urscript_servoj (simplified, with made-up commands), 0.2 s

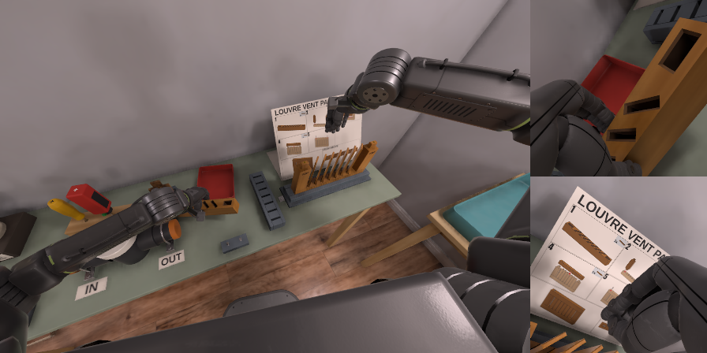R joints 118 67 -111 118 72 -70 60, 510 -275 1111, -4 0 -100, 100 -9 -4, 0, tips 13 40 99, 20 45 106, 3 38 104, -10 42 102, -23 44 92. L joints 40 52 -66 123 29 -64 50, 454 140 887, 0 0 -100, -94 35 0, 30, tips 11 -17 104, 13 -59 105, 3 -59 105, -10 -58 103, -23 -54 91. Torso joints 769. Base. Head -10 52. Camera 128 -14 1432, 61 -11 -79, -18 -98 0
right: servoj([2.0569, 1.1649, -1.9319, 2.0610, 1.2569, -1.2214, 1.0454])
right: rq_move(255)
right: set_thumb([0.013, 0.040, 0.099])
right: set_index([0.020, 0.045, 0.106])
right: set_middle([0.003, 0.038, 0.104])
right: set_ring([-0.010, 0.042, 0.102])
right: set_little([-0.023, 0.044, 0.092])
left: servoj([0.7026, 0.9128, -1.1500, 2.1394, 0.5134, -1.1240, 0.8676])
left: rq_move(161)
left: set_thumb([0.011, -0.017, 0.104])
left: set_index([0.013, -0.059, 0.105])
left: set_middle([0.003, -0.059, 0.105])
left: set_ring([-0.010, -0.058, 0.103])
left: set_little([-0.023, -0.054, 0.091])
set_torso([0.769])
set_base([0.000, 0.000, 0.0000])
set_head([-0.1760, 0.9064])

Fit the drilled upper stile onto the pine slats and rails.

right: servoj([2.0570, 1.1658, -1.9319, 2.0617, 1.2567, -1.2213, 1.0452])
right: set_thumb([0.011, 0.036, 0.100])
right: set_index([0.019, 0.045, 0.107])
right: set_middle([0.003, 0.040, 0.105])
left: servoj([0.7061, 0.8961, -1.1468, 2.1555, 0.5244, -1.1487, 0.8822])
left: rq_move(209)
left: set_thumb([0.017, -0.062, 0.081])
left: set_index([0.016, -0.034, 0.095])
left: set_middle([0.004, -0.046, 0.101])
left: set_ring([-0.010, -0.051, 0.101])
left: set_little([-0.023, -0.053, 0.091])
